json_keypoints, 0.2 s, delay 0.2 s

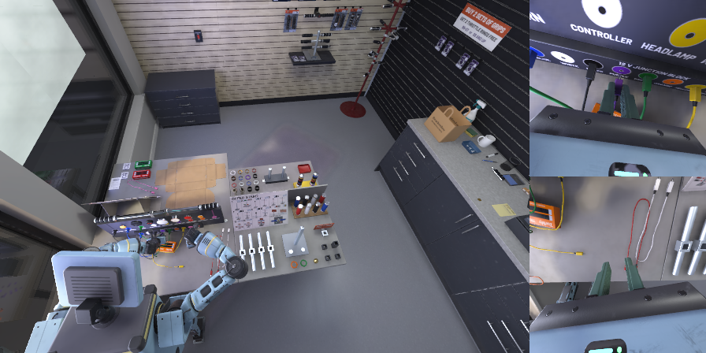R 411 -314 247, 7 2 -100, 20 -98 -1, 26. L 588 -1 50, 63 1 -77, 1 -100 -1, 12. Base. Camera -70 -601 1642, 56 -11 -82, -15 -99 3
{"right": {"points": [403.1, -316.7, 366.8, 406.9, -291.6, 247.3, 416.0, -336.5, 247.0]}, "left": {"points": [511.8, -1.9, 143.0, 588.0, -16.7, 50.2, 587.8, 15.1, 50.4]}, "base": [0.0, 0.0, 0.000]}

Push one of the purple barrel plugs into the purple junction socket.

{"left": {"points": [528.0, -1.9, 143.8, 604.1, -11.2, 50.9, 604.0, 9.2, 51.0]}, "base": [0.1, 0.0, 0.000]}
